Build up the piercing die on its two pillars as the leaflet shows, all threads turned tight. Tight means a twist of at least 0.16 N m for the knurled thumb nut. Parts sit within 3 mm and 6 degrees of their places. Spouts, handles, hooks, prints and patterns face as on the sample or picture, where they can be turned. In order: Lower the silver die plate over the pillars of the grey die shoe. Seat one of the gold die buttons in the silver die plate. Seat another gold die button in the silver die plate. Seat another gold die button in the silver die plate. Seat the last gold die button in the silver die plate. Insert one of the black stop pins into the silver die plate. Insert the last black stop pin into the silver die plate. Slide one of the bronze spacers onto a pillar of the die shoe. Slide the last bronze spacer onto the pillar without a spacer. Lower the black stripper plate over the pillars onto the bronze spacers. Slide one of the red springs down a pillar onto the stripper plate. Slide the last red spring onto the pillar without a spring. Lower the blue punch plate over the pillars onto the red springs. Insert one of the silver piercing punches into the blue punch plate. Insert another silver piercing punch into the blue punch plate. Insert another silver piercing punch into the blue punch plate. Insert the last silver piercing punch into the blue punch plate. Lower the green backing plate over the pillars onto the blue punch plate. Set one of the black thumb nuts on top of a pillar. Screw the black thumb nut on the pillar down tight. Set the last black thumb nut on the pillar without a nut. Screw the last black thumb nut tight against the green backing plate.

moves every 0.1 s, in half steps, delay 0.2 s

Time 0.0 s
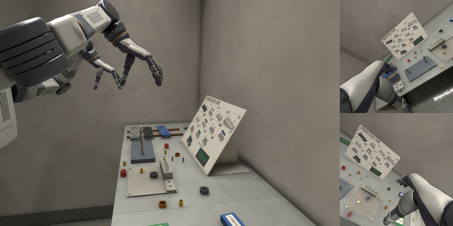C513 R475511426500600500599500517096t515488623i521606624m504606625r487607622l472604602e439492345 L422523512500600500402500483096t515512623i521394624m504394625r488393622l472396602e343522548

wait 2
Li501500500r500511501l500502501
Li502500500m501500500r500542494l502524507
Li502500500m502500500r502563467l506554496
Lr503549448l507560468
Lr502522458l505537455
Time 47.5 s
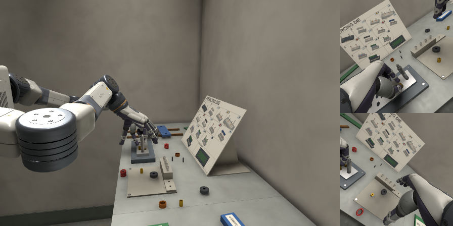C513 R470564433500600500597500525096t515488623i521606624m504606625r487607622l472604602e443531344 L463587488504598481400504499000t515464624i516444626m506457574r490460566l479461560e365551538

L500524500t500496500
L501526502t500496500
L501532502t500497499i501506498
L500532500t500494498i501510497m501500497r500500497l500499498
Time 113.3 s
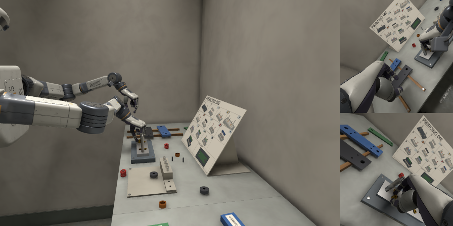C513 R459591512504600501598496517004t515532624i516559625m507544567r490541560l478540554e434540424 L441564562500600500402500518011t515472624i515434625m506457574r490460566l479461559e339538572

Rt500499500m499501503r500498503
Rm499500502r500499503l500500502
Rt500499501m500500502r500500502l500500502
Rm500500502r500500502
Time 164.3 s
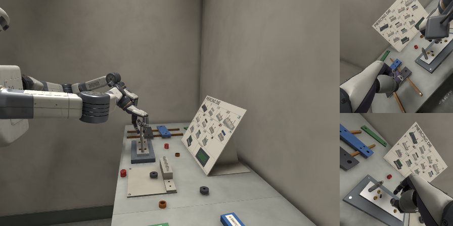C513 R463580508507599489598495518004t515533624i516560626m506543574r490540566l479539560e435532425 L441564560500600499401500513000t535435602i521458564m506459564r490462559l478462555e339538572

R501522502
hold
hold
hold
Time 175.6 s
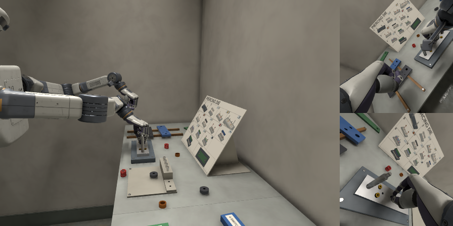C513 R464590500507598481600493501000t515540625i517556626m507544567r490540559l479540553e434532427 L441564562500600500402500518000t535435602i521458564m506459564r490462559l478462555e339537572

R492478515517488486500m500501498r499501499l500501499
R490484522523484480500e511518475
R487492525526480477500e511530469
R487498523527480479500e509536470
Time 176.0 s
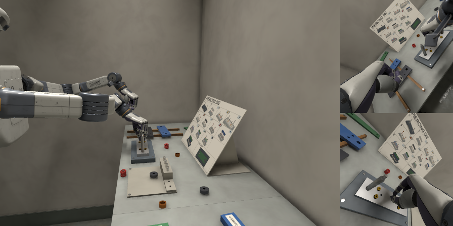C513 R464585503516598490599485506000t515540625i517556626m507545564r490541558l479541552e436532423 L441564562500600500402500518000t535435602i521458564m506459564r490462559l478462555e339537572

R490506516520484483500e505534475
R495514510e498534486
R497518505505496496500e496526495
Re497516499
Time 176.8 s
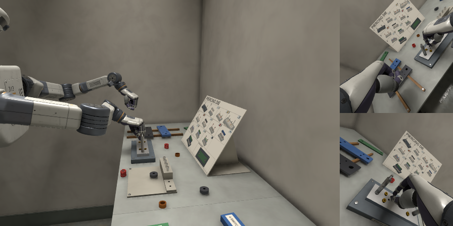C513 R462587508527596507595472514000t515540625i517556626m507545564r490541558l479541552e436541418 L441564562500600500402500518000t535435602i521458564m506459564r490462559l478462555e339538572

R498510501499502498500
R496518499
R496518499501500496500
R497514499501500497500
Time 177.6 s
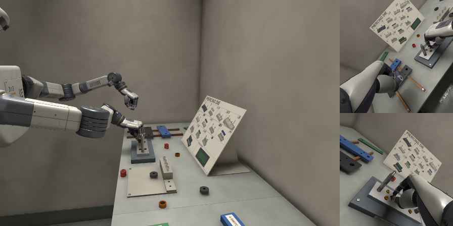C513 R461590507528596505595471514000t516540625i517556626m507545564r490542557l479542552e436543418 L441564562500600500402500518000t535435602i521458564m506459564r490462559l478462555e339538572

R509498514468500523500
R509498514468500523500
R506502511476500516500
R504504505486500509500
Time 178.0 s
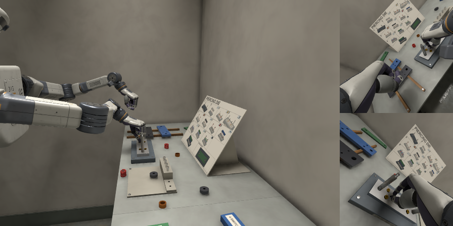C513 R462590508516598488597486518000t516540625i517556626m507545564r490542557l479542552e433539426 L441564562500600500402500518000t535435602i521458564m506459564r490462559l478462555e339538572

hold
hold
hold
Rt501504499i500496499
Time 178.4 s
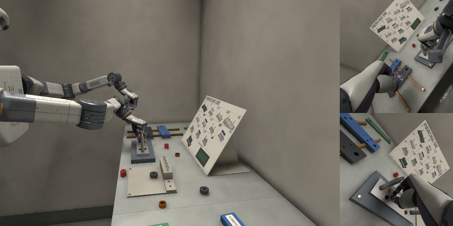C513 R462590509513598482598491518000t516540625i517556626m507545564r490542557l479542552e431538429 L441564562500600500402500518000t535435602i521458564m506459564r490462559l478462555e339538572

Rt501500500i500499500
Rt500498500i500502500
Rt500496500i500504500
Rt499492499i499506499m500500502r500500502l500499502
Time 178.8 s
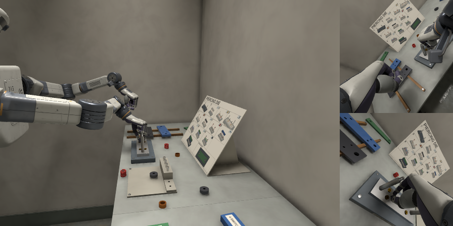C513 R462591509513598482598491518000t516539625i517558626m507545564r490542557l479542552e431539429 L441564562500600500402500518000t535435602i521458564m506459564r490462559l478462555e339538572

Ri499504500m500498504l500498503
R500500500t499496500i499501500m500498505r500498506l501498503
Rm500500502r500499504l501498503
Rm500500502r500501504l501499503
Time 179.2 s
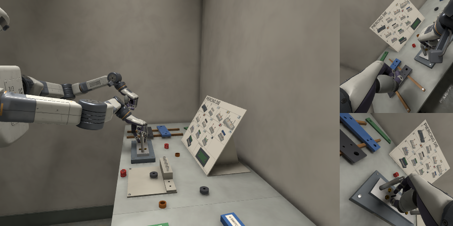C513 R462591509513598482598491518006t515532624i516562626m507543569r490541561l479539555e431539429 L441564562500600500402500518000t535435602i521458564m506459564r490462559l478462555e339538572

Rm500500502r500500502l500500502
Rr500500502l500500502
Rm500500502
Rm500500502r500500502l500500502
R500494500m500500502r500499501
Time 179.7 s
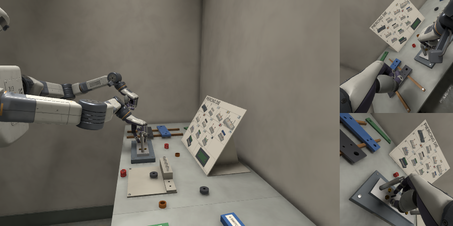C513 R462591509513598482598491518006t515532625i515562626m507543572r490541566l478539559e431539429 L441564562500600500402500518000t535435602i521458564m506459564r490462559l478462555e339538572

R500468500503500501500m500500502r500499501
R500434500e512464492
R502402493503498503500m499501502e520446485
R502388480506496504500e531426471 L501500496500498500500
R507406445506496506500e546432433 L505500475497486499500
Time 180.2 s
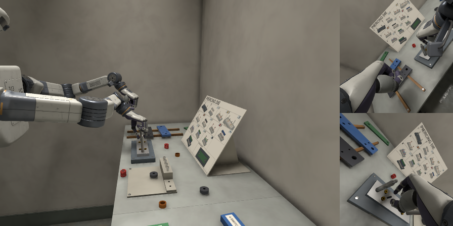C513 R462581508512598484598491518006t515532625i515562626m506543574r490540566l478539560e433533428 L441564562500600500402500518000t535435602i521458564m506459564r490462559l478462555e339537572

R512436408506498506500e553454399 L509500451497474499500
R516470379506498506500 L513500431495462497500
R517488370506498506500 L515498424495458497500
R516500369506496506500 L515500424495456497500
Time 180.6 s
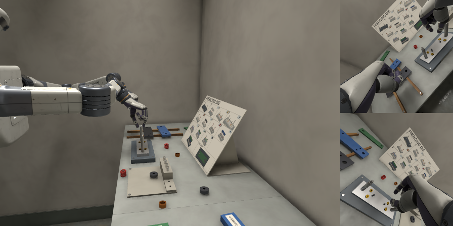C513 R464566491509599489598494520006t515532625i515562626m506544574r490540566l478539560e442524411 L442564553501600497400501500000t535435602i521458564m506459564r490462559l478462555e340538572

R514502369506496504500e521508359 L514500426495456497500
R514502369506496504500 L514500426493456498500
R514500369506498504500 L513500424492456496500
R514502369504498507500 L514504426493456498500
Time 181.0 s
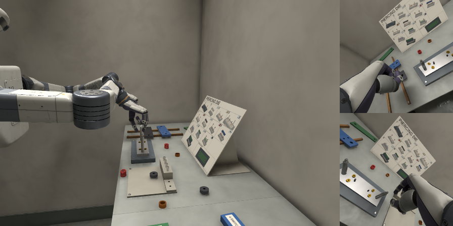C513 R467567467506600494597495523006t515532625i515562626m506544574r490540566l478539560e447526384 L445564539504600494404503472000t535435602i521458564m506459564r490462559l478462555e347541570

R515504371504498507500 L514508426495458497500
R516508373506496506500 L513516431495458497500
R516518379506496506500 L512522433495456497500
R510534408506498504500 L511530437493456498500
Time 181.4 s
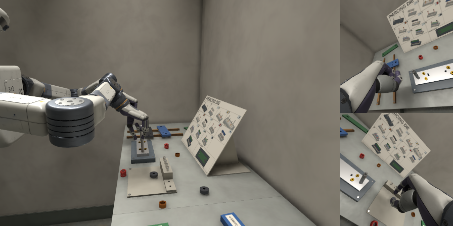C513 R469568443502600498597498524006t515532625i515562626m506544574r490540566l478539560e443528358 L448566525508599492416503446000t535435602i521458564m506459564r490462559l478462555e358546565

R507544445503498503500 L510536440493456498500e559528456
R503534478 L510546446493458498500
R503518495501500502500 L509550451495458497500
R500504500 L508550453495460497500
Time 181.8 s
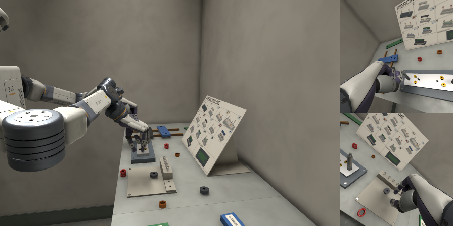C513 R471574433501600500597499525006t515532625i515562626m506544574r490540566l478539560e436531343 L450571515512599491432502427000t535435602i521458564m506459564r490462559l478462555e370552556

L506544460495466497500
L505528475497478499500
hold
L499502498
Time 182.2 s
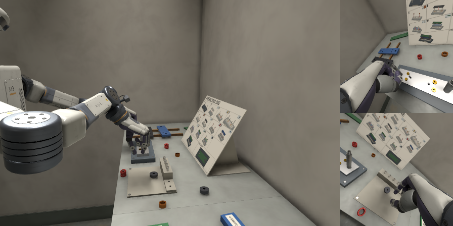C513 R471574433500600500597500525006t515532625i515562626m506544574r490540566l478539560e436532343 L451580508515598491450500413000t535435602i521458564m506459564r490462559l478462555e376558548

hold
hold
L518518492
L536536486
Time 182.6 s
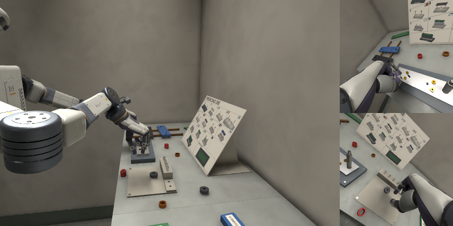C513 R471574433500600500597500525006t515532625i515562626m506544574r490540566l478539560e436532343 L451580508515598491450500413000t535435602i521458564m506459564r490462559l478462555e376558547

L548552480
L550554478
L542550480
L533542485e514506479
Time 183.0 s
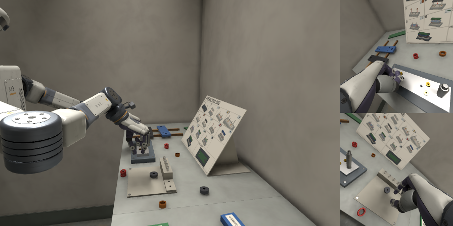C513 R471574433500600500597500525006t515532625i515562626m506544574r490540566l478539560e436532343 L460589504515599491450500414000t535435602i521458564m506459564r490462559l478462555e380561542

L518532492
L510522497
L502516499
L502510499
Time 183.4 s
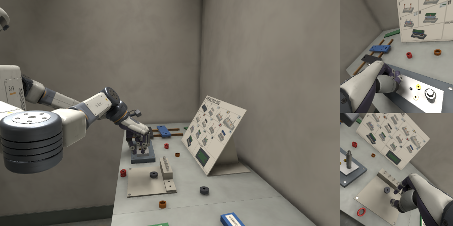C513 R471574433500600500597500525006t515532625i515562626m506544574r490540566l478539560e436532343 L463595503515598491450500414000t535435602i521458564m506459564r490462559l478462555e381562539

L502508499
L501510497m499500499
L501514497
L499518498
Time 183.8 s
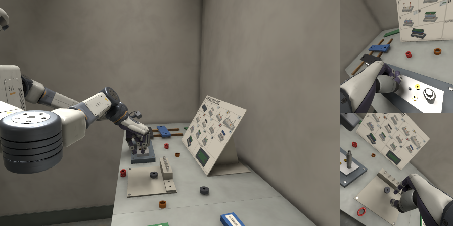C513 R470574433500600500597500525006t515532625i515562626m506544574r490540566l478539560e436532343 L463596503516598492450501413000t535435602i521458564m506460564r490462559l478462555e381563539

L499524498
L497532499
L497536499m501500500
L497542497
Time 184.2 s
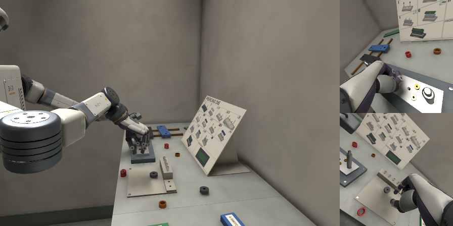C513 R470574433500600500597500525006t515532625i515562626m506544574r490540566l478539560e436532343 L464597502516598492450502413000t535435602i521458564m505460563r490462558l478462555e381563539

L497542497m501500501
L496544495m500500501
L496546495
L496544495
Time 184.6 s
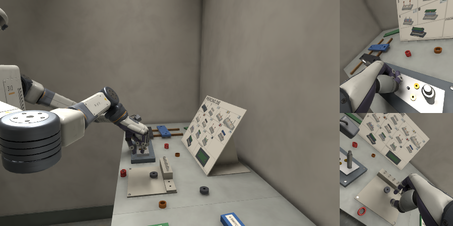C513 R470574433500600500597499525006t515532625i515562626m506544574r490540566l478539560e436532343 L464599503518598494450503413000t535435602i521458564m506460564r490462559l478462555e381564538

L497528497
L499510496
L499490498
L498472501e505484509
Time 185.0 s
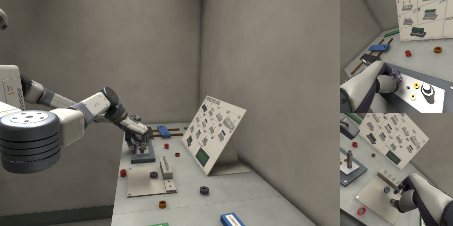C513 R470574433500600500597500525006t515532625i515562626m506544574r490540566l478539560e436532343 L463599502516599493450502414000t535435602i521458564m505460564r490462558l478462555e381564538

L487452506
L473442513
L456438519
L445438526
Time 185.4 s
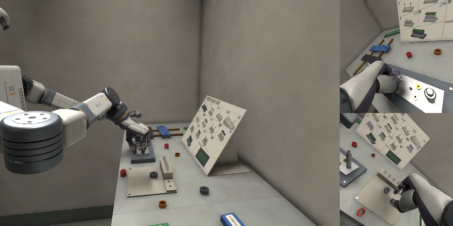C513 R471574433500600500597500525006t515532625i515562626m506544574r490540566l478539560e436532343 L460590504515598492450501414000t535435602i521458564m505460564r490462559l478462555e381562541

L449444523
L459456517
L478476509
hold
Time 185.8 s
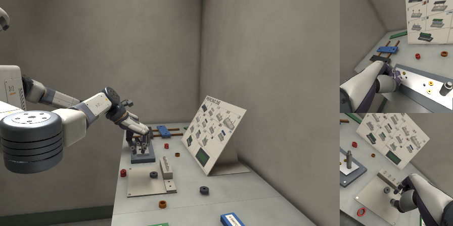C513 R470574433500600500597500525006t515532625i515562626m506544574r490540566l478539560e436532343 L451580508516598491450500414000t535435602i521458564m505460564r490462558l478462555e377559547

hold
hold
R514508525t500490500i499510500 L494492521501514502500
R531516549499502498500 L485484545503528503500e457472550
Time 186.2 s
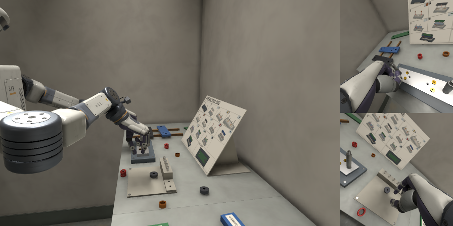C513 R471574433500600500597500525006t515532625i515562626m506544574r490540566l478539560e436532343 L451580508515598491450500414000t535435602i521458564m505460564r490462559l478462555e376559547

R549526574 L480476567505538503500
R558528588499504498500 L480476574505542503500
R562530594501504497500 L479474572505544503500
R562530595501504497500 L479474572505544503500
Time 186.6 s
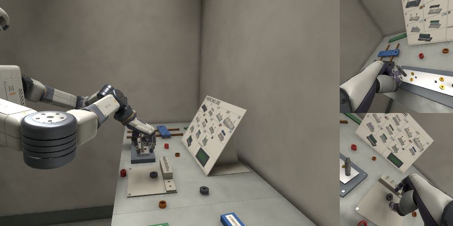C513 R478578444501600500597500524020t515522625i515571626m506544575r490540566l478539560e441534356 L448576518512599491433501426000t535435602i521458564m505460564r490462559l478462555e366553558

R562532595501504497500e518508601 L477472573505544503500
R562530595501504497500 L477474573505542503500
R564530595501504497500 L477474573507544502500
R564530595501506497500 L477474573506544500500
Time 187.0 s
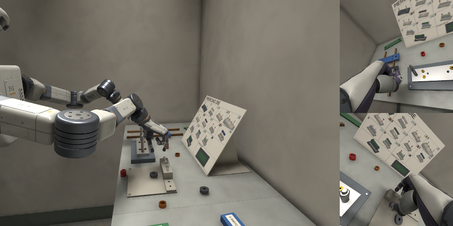C513 R492585465501600500598499521021t514522624i515571626m506544575r490540566l478539560e445537375 L443571533507600493413502451000t535435602i521458564m505460564r490462559l478462555e351546567

R564530595501506496500 L477474573505544503500
R562530594 L477474573505542503500
R554528583501504496500 L479474570505542503500
R546526569 L479474570507544502500
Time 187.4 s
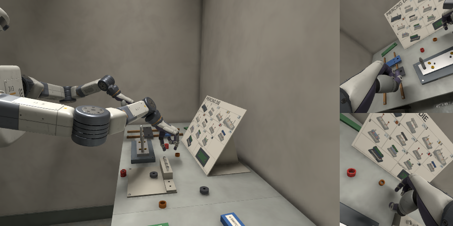C513 R503590482502600500598498518021t514522624i515571626m506544575r490540566l478539560e443538398 L439566547503600495403502477000t535435602i521458564m505460564r490462558l478462555e339539572

R531526545 L479472572507544502500
R516526522 L477474571505544503500
R506520504 L479476564505540503500e478480505
L483480552505534503500e489482504
